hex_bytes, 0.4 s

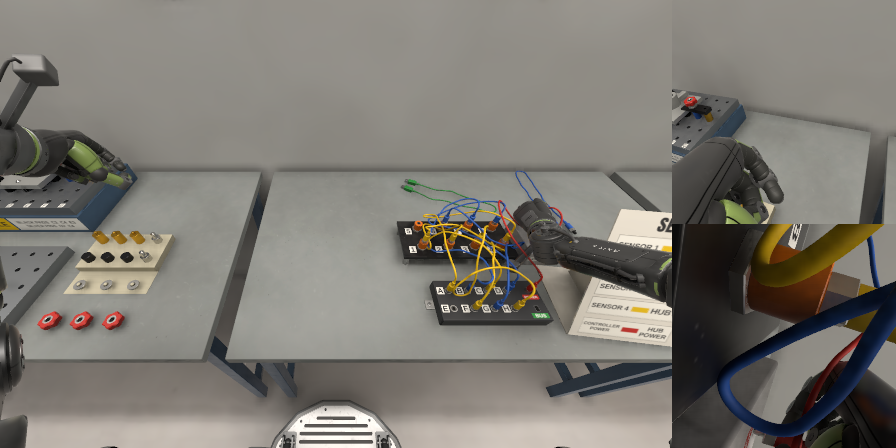R 584 539 499, 84 41 35, -38 -1 93, 1, tips 17 35 106, 18 57 108, 6 46 63, -10 43 55, -22 42 50. L -364 281 364, 36 89 30, 65 0 -76, 11, tips 17 -29 106, 17 -66 107, 7 -44 74, -10 -40 66, -21 -39 59. Base. Head 0 48. Camera 619, 0 74 67, 100 0 0

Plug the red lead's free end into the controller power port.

7BC8037EC800800800FFF7F67A88337EE85783F8008007F28008008008008008008067FF804800800800E1A800800800800800800800800800800800800800800800800800800800800
